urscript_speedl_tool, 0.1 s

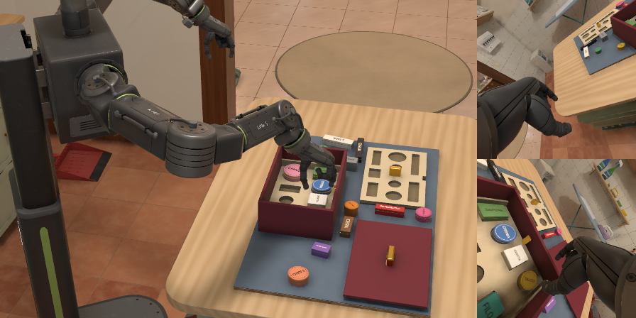R 169 1048 1508, 2 99 -15, 99 0 15, 30, tips 13 10 104, 12 69 105, 6 36 62, -8 34 56, -18 32 50. L -68 968 2039, 0 100 0, -99 0 -12, 32, tips 13 -8 104, 12 -70 106, 5 -37 62, -9 -34 55, -18 -33 50. Base. Camera 1180, -1 54 84, 100 2 0

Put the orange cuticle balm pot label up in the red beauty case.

speedl(in_tool([0.028, 0.130, 0.003, 0.01, 0.76, -0.74]), a=5) # right
rq_move(159) # right
set_thumb([0.000, 0.000, 0.000]) # right
set_index([0.000, 0.000, 0.000]) # right
set_middle([0.000, 0.000, 0.000]) # right
set_ring([0.000, 0.000, 0.000]) # right
set_little([0.000, 0.000, 0.000]) # right
speedl(in_tool([0.000, 0.000, 0.000, 0.00, 0.00, 0.00]), a=5) # left
rq_move(153) # left
set_thumb([0.000, 0.000, 0.000]) # left
set_index([0.000, 0.000, 0.000]) # left
set_middle([0.000, 0.000, 0.000]) # left
set_ring([0.000, 0.000, 0.000]) # left
set_little([0.000, 0.000, 0.000]) # left
set_base([0.000, 0.000, 0.00])
